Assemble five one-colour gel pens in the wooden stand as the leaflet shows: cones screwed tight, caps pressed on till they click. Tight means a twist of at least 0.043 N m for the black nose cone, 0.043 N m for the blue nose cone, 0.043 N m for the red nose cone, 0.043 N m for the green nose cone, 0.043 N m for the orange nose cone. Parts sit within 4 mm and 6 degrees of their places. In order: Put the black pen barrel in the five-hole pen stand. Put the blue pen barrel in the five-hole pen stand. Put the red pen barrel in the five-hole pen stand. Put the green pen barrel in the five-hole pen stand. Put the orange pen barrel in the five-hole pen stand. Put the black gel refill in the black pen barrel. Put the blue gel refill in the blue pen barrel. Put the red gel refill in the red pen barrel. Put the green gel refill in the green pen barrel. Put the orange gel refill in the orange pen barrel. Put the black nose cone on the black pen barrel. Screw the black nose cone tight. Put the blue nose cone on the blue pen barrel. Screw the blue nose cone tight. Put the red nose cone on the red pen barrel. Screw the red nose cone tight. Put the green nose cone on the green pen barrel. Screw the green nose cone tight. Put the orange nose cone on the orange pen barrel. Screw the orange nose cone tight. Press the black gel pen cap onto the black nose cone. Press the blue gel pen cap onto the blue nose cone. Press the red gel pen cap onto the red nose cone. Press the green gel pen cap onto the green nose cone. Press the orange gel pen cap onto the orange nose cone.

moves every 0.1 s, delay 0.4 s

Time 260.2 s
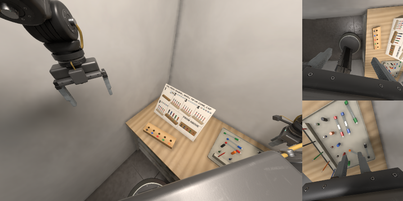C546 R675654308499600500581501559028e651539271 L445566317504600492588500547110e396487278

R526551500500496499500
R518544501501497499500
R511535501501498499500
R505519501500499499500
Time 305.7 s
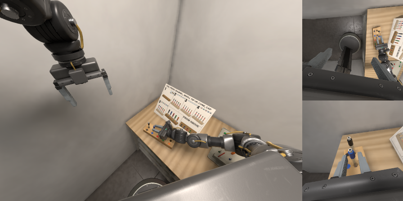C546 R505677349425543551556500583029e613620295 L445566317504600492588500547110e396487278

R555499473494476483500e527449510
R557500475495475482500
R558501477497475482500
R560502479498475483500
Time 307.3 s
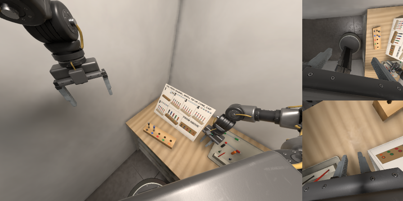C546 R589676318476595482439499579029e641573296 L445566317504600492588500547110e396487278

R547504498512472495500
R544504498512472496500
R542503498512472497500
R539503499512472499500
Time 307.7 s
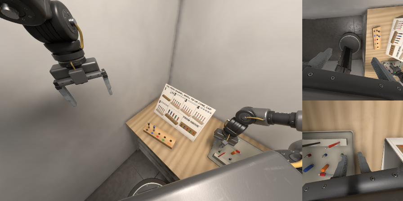C546 R613678316495600491411500545029e646566287 L445566317504600492588500547110e396487278

R536503499512472500500
R534504499513472501500
R530505499513472503500
R527505498512472504500
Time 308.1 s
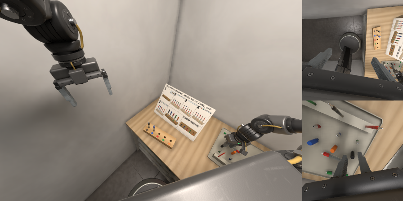C546 R631680315501600507400500507029e650559279 L445566317504600492588500547110e396487278

R523507498512472505500
R519510498511473506500
R512512499510477506500
R506512499508484505500
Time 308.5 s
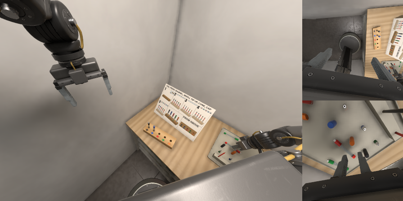C546 R645682315492597523405500468029e651556276 L445566317504600492588500547110e396487278

R502508499504491503500
hold
hold
hold
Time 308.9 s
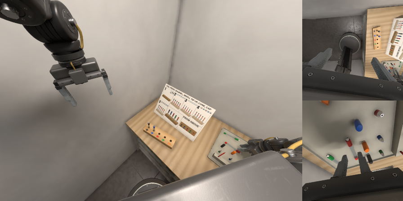C546 R651686314475592531422500438029e650563278 L445566317504600492588500547110e396487278

R499500500
R500502500500500500505
R500513500
R500523500500501500503
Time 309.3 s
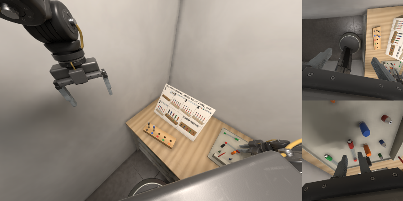C546 R652687314472591531425500434029e650565278 L445566317504600492588500547110e396487278

R500523500
R500516500e495519507
R500508500
R499502501501500500500
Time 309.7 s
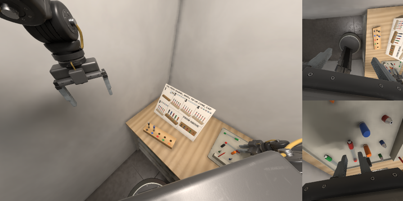C546 R652691314472591531425500434034e649570280 L445566317504600492588500547110e396487278

hold
R500500499500500500477
hold
R500500500
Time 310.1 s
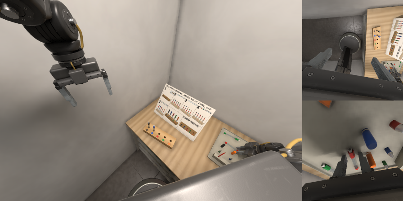C546 R652697314472591532425500434032e647574281 L445566317504600492588500547110e396487278

hold
hold
hold
R500496500500500500504
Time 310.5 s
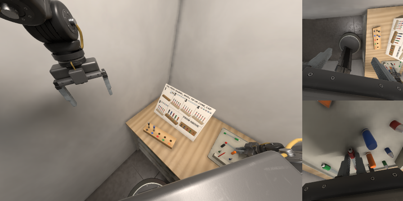C546 R652697314472591532425500434015e647575281 L445566317504600492588500547110e396487278

R500491500499501499500
R499483501496508497500
R496477502492516494500
R489474502488522493500
R483474502486525493500
R478476502486526494500
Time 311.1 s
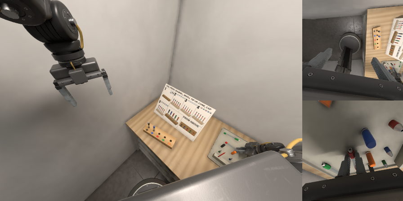C546 R652694314474591531424500435015e648570280 L445566317504600492588500547110e396487278

R475479503486527495500
R472483504486527497500
R468484505486527498500
R464485504486527500500
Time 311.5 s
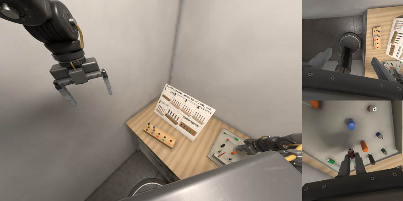C546 R647684315491597522407500462015e651557276 L445566317504600492588500547110e396487278

R460486504486528501500
R457488504486527502500
R454489505486528503500
R452490505486527505500
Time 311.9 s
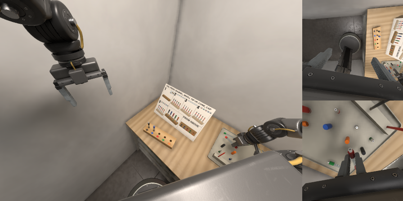C546 R635677317500600505400500499015e650558279 L445566317504600492588500547110e396487278

R450490506487527506500
R447491506488527507500
R445492506489528508500
R443492507490527510500e490508517
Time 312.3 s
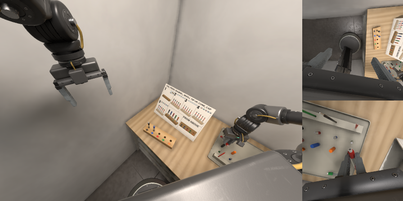C546 R618672318495599487407500537015e646564289 L445566317504600492588500547110e396487278

R442492509491527511500
R440493510492527512500
R439494510493527513500
R439494512494527513500
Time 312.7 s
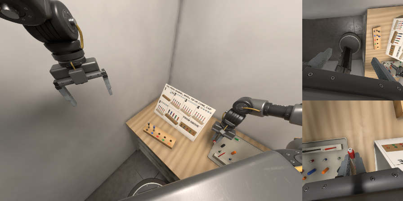C546 R599668320480595477425500566015e643569295 L445566317504600492588500547110e396487278

R439495512495527514500
R439495513497526515500
R438495515498526516500
R439496516500527516500
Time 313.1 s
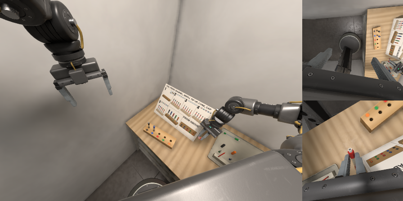C546 R572665325455587479459500591015e639574300 L445566317504600492588500547110e396487278

R440497517501527516500e491526500
R444499517502527516500e488531499
R446500518504526516500e483539497
R449503518506527516500e479547493
